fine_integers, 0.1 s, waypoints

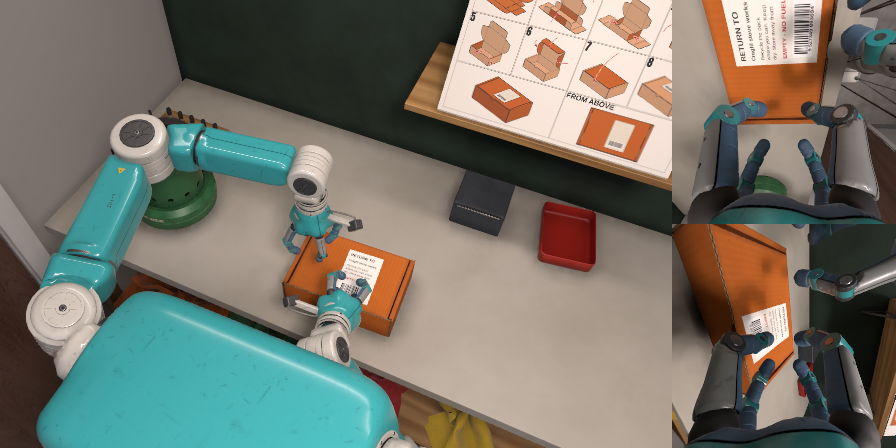R 368 -38 997, 87 15 -47, 41 -76 51, 35, tips 0 -24 123, 24 0 123, 0 24 123, -24 0 123. L 426 62 1011, 0 0 -100, -70 -71 0, 53, tips 0 33 123, 33 0 123, 0 -33 123, -33 0 123. Base. Camera -163 -227 1945, 56 23 -80, 39 -92 1
36752,-3807,99743,23224,9625,14665,3468,0,-2383,12294,2398,0,12323,0,2425,12339,-2394,0,12346,42633,6176,101098,29049,-11906,-12,5266,0,3329,12314,3288,0,12271,0,-3276,12289,-3317,0,12305,0,0,0

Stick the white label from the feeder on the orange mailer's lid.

40944,-8544,101743,22329,9101,14757,5276,0,-3331,12296,3287,0,12324,0,3313,12340,-3283,0,12345,44723,12501,104298,29134,-11826,96,5406,0,3340,12312,3375,0,12278,0,-3349,12280,-3383,0,12294,8,0,0
